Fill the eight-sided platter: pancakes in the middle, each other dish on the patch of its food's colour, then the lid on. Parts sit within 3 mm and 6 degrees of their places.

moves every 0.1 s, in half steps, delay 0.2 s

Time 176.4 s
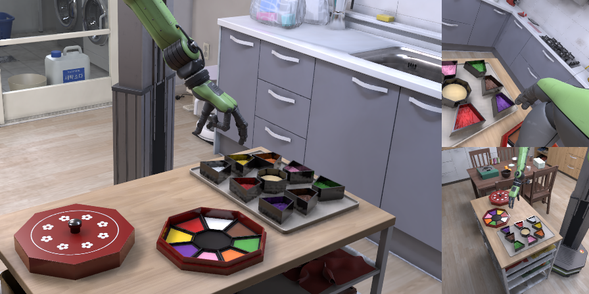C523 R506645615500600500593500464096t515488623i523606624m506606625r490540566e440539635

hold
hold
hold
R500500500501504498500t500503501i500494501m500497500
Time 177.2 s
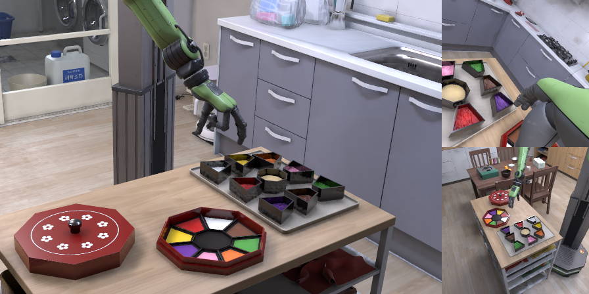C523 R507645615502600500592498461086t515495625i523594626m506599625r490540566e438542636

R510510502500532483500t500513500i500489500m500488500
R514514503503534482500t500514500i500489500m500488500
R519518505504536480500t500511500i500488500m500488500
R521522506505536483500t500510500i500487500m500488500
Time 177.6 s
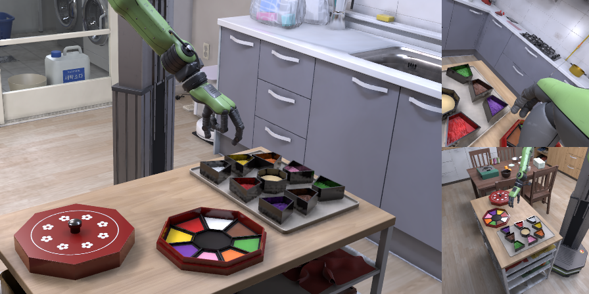C523 R509647615513599500582489444057t515510624i524580626m506583625r490540566e430553643

R525524508507538483500t500509500i500488500m500488500
R528526507508538486500t500510500i500494500m500489500
R531530508509538488500t500509500i500496500m500495500
R535534509510540491500t500504500m500496500
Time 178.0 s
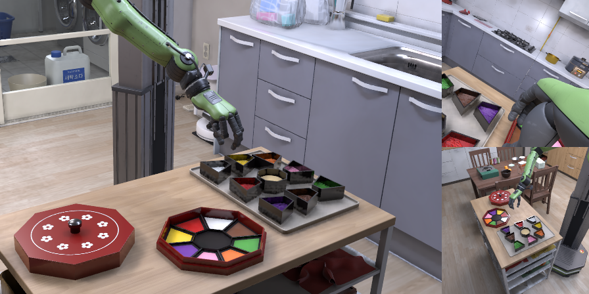C523 R514651617525597499563483424029t515523625i524565626m506568626r490540566e427572654

R539536509511540494500
R542538512514540497500t500504499i499497499m500496499r500500499
R544538513516538498500t500502500i500500499m500499500
R545538516518536503500
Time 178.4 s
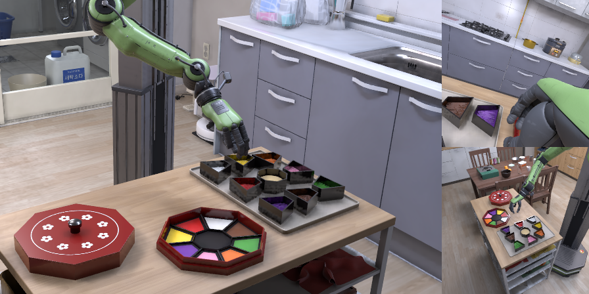C523 R522658618530595498538486408019t515529625i524563626m506563626r490540566e434590666

R545538518519534505500i500501500m500501500
R546536520520530508500
R543534521522528511500r500500501
R542530525522526515500
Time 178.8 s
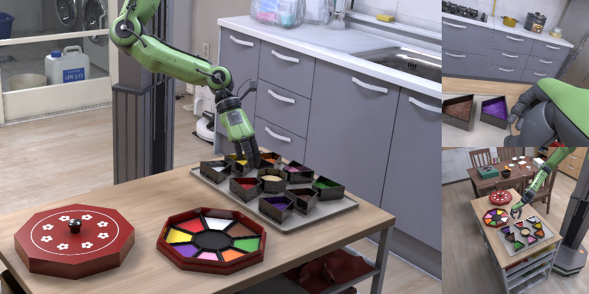C523 R531666622529596504513500401016t515531625i524563625m506562625r490540566e449603674

R539526526522522515500
R535520527518518514500
R525514523516514513500
R517510517512510509500
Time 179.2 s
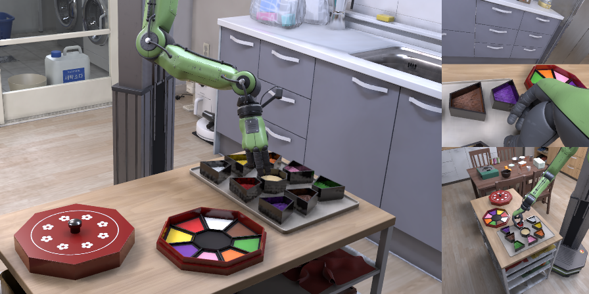C523 R539673628521597514495515401017t515531625i523562625m506562625r490540566e466608678

R513506511507506505500
R505502504503502503500
R502500501
hold
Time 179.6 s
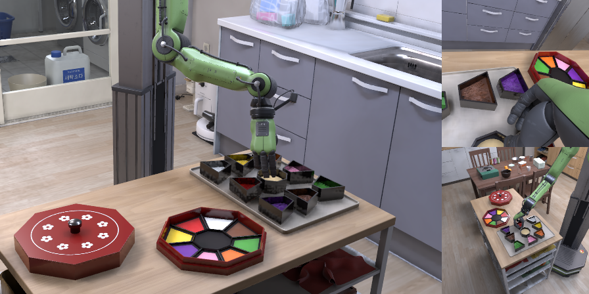C523 R543675631517596520488522403017t515531625i523562625m506562625r490540566e472608679

hold
R501510503501500498500
R502522505503500499500
R502532505
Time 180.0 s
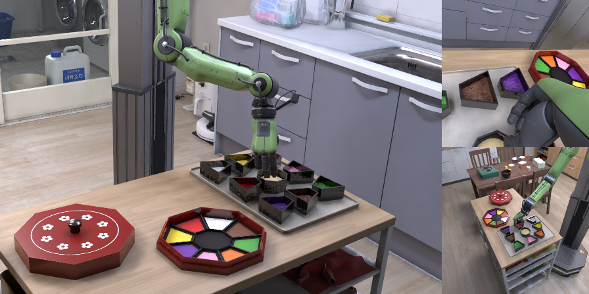C523 R543675631516596521488523403017t515531625i523562625m506562625r490540566e473608680

R501536503503500499500
R500534500503500499500
R500524500
R500512500
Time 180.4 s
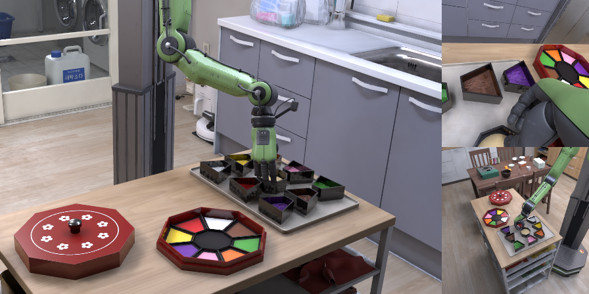C523 R543682632517596523488525404017t515531625i523562625m506562625r490540566e475609681

hold
hold
hold
Rt500506500i500496500m500495500
hold
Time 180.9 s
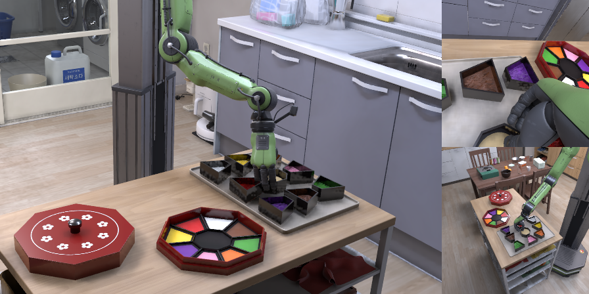C523 R543684632517596523488525404017t515531625i523562625m506562625r490540566e476609681

Rt500506500i500496500m500495500
Rt500505500i500496500m500495500
Rt500505500i500496500m500495500
R500500500t500505500i500496500m500495500
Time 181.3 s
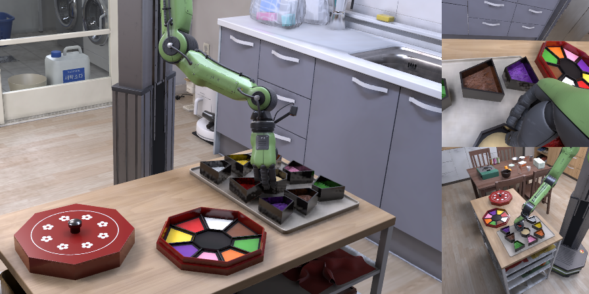C523 R543684632517596523488525404004t515538625i523558625m506556625r490540566e476609681

Rt500501499i500496500m500500499
Ri500495500m500501499
Rt500507498i500499500m500496499r500500499
Rt501512496i499498498m500494498r500500497
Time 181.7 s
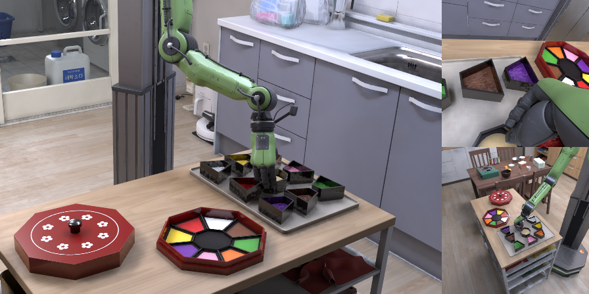C523 R543684632517596523488525404002t515538625i524554626m506555625r490540566e476609681

Rt501514496i499498498m500494498
R500492500r500500497
R500478500t501511496i499495498r500500497
R502462501497500501500m499494497r500500497
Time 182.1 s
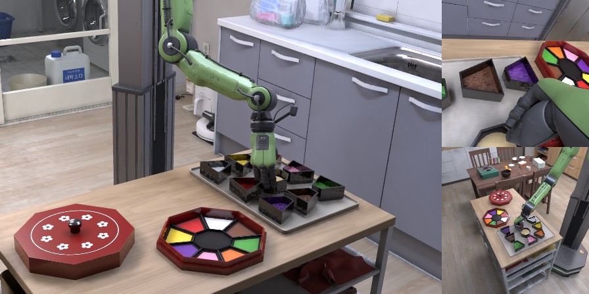C523 R543683632517596523488525404000t515540625i524555625m507554626r490540563e476609681

R501448503497500501500
R507440498497502501500r500501497
R516438491497506501500
R534436475500516500500
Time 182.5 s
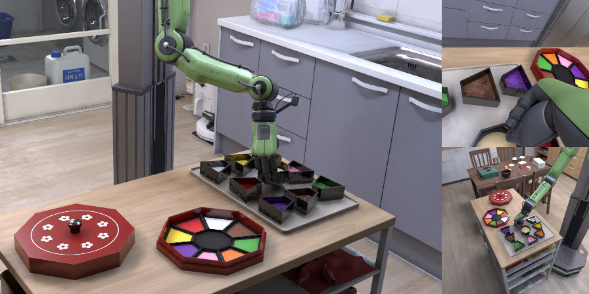C523 R543674632516596521487523404000t515540625i524554625m506554625r490540560e473608679

R551432453503526499500t501511497i499496499r500501498
R562422436503532499500
R561412427503534499500
R550404423503534499500i499495498r500501499
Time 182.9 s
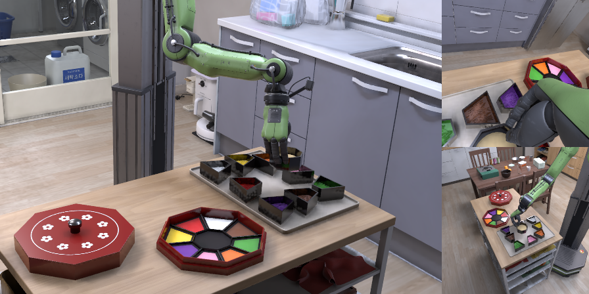C523 R552659623520596518472523407000t515540625i524555625m506554625r490542557e484604673

R536398420500530500500
R523394421500526500500
R513390419500522500500
R500390418499518502500
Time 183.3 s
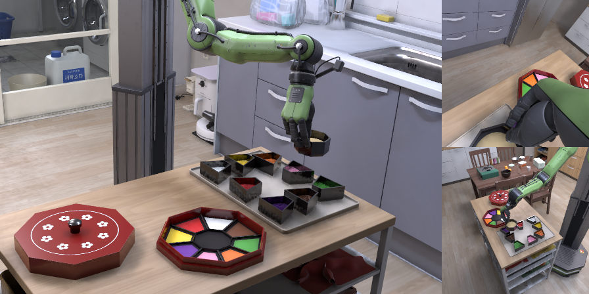C523 R561639607524596514452524416000t515540625i524554625m506554625r490543556e499592663

R488390420497514501500
R481392424497512501500
R474396430496510499500
R474412440
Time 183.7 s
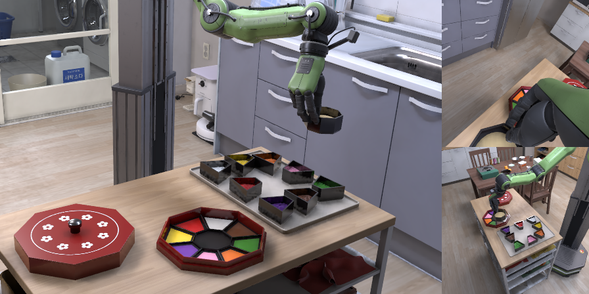C523 R560616590525596511443523421000t515540625i524554625m506554625r490543556e506577652

R478440459498504499500
R485466477
R495484491
hold
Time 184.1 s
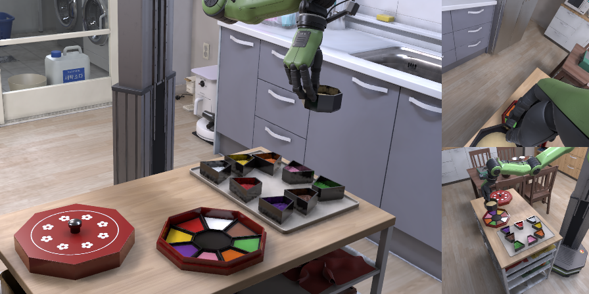C523 R555603580526596509440523423000t515540625i524554625m506554625r490543556e506568647

hold
hold
B500500495
B500500483
R498500499 B500500464
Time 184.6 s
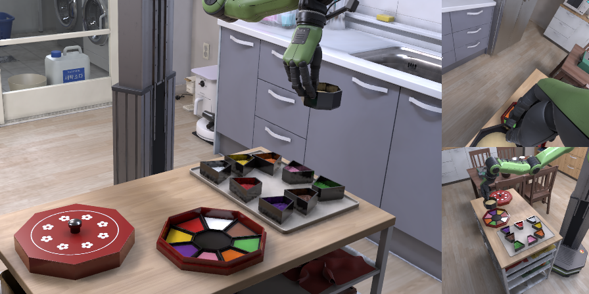C523 R555602580526596509440523423000t515540625i524554625m506554625r490543556e506568646

B500500447
R494498498 B500500436
R494498498 B500500432
B500500436
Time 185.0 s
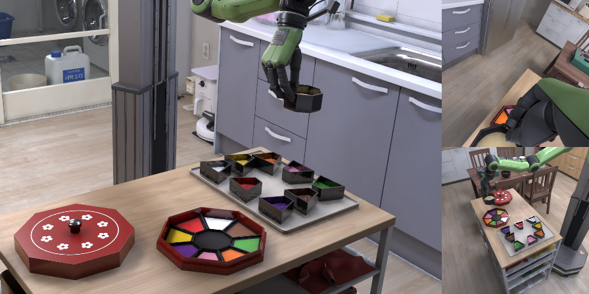C523 R539602573526596506434522429000t515540625i524554625m506554625r490543556e496568644

B500500446
R506498502 B500500463
B500500482
R506500502
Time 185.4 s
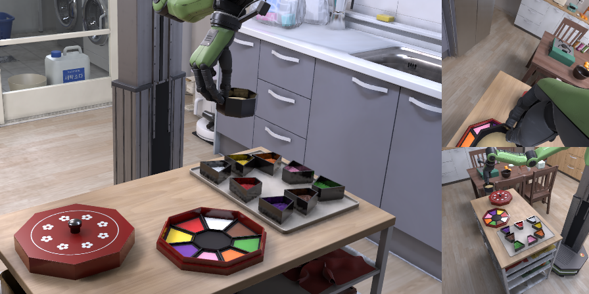C523 R500602563527596501421523443000t515540625i524554625m506554625r490543556e471568641

R507500503
Rt500510496m500494497
R499498502
hold
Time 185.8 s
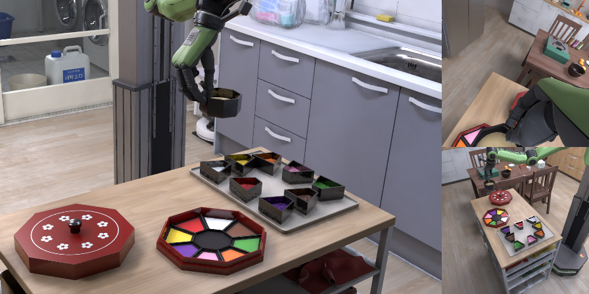C523 R498602562527596501420523444000t515540625i524554625m506554625r490543556e471568641

hold
hold
hold
R502500501
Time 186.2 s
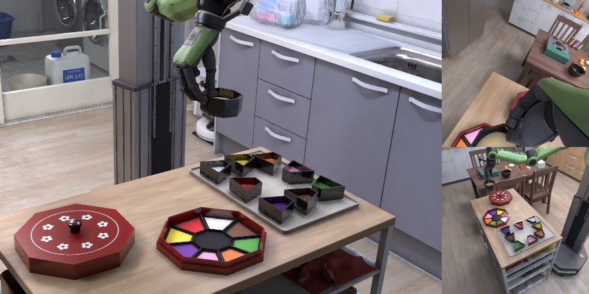C523 R498602563527596501420523444000t515540625i524554625m507553625r490543556e471568641

R499506502e500506500
R499514502e500516500
R500524500e500526500
R501532498e501534498
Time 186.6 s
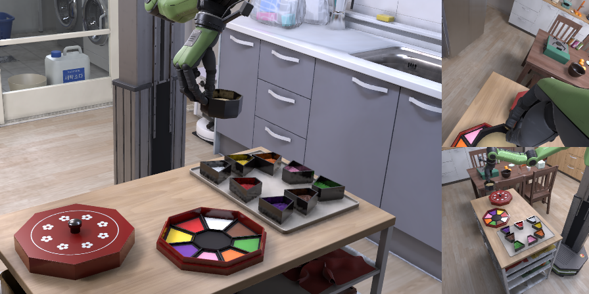C523 R497604563527596501420523444000t515540625i524554625m507553625r490543556e470570641

R500540500e500542500
R502548501e500546500
R502556501e501548503
R502554501e501548503
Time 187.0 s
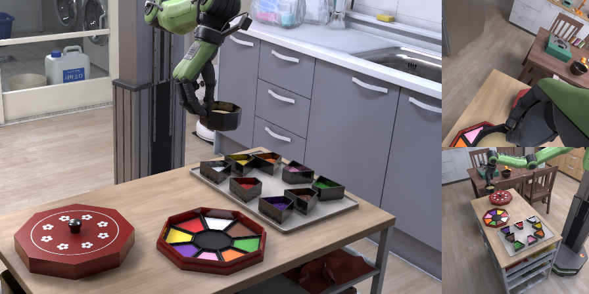C523 R498612563527596500420523444000t515540625i524554625m507553625r490543556e470578641

R500550500e500548500
R500544500e500546500
R500542500e500546500
R500546500e500546500
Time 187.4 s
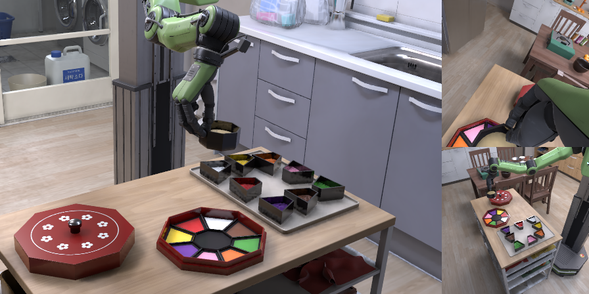C523 R498624563527596501420523444000t515540625i524554625m507553625r490543556e470588641

R500548500e500546500
R501544503e500546500
R502542501e500544500
R502544501e500544500
